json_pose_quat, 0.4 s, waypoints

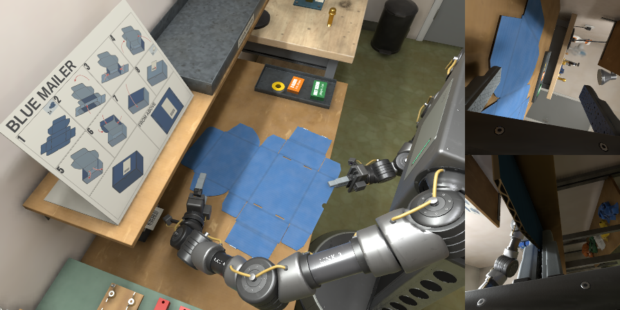R 289 -43 1, 69 72 1, 1 0 -100, 3. L 649 233 77, 34 -92 -20, 8 -19 98, 100. Base. Camera 269 705 1073, 29 -52 -80, -87 -50 0
{"right": {"position": [0.289, -0.043, 0.001], "rotation": [0.659, -0.654, 0.262, -0.265], "gripper": 0.003}, "left": {"position": [0.649, 0.233, 0.077], "rotation": [0.622, 0.763, 0.139, 0.110], "gripper": 0.100}, "base": [0.000, 0.000, 0.000]}

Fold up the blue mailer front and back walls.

{"right": {"position": [0.294, -0.081, 0.014], "rotation": [0.687, -0.639, 0.255, -0.236], "gripper": 0.000}, "left": {"position": [0.651, 0.228, 0.067]}}
